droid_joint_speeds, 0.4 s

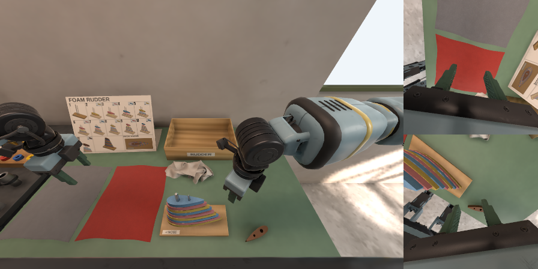R joints 120 33 -101 129 94 -80 45, 335 -104 195, -1 0 -100, 76 -65 -1, 46. L joints 134 77 -117 117 -87 84 -52, 399 402 196, 1 -1 -100, 100 0 1, 59. Torso joints 464. Base. Head 0 43. Camera 160 0 587, 73 0 -68, 0 -100 0

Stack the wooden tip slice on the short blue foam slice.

[-0.06, 0.18, -0.08, 0.04, -0.11, 0.02, 0.55, 0.58, 0.00, 0.00, 0.00, 0.00, 0.00, 0.00, 0.00, 0.46, 0.000, 0.000, 0.000, 0.000, 0.00, 0.00]
